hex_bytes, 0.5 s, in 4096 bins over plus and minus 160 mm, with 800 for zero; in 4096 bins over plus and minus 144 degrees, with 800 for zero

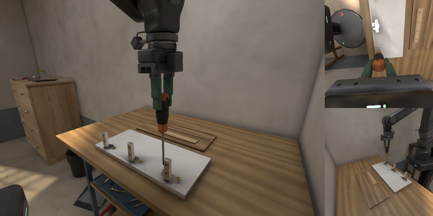R 0 91 354, 0 100 0, 61 0 80, 31. Base. Camera 1120, 0 28 96, 100 1 0

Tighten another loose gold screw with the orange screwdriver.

8077FC8E8800800800CB7800800800
